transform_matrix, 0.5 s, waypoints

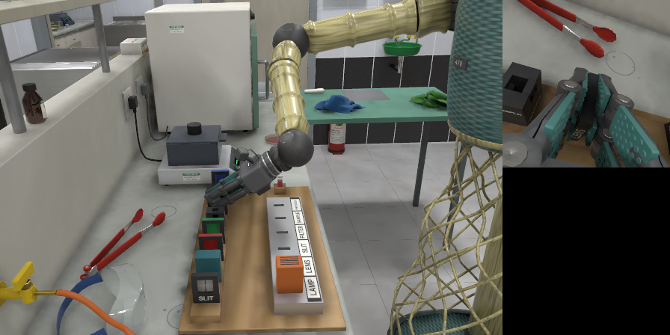R 836 100 74, 83 -9 -55, -10 -100 0, 10. Camera 834 1053 580, -8 -91 -41, -99 10 -3
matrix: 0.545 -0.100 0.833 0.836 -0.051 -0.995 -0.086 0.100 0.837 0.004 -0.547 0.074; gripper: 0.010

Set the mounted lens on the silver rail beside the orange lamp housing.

matrix: 0.545 -0.098 0.833 0.826 -0.050 -0.995 -0.084 0.105 0.837 0.004 -0.547 0.121; gripper: 0.007
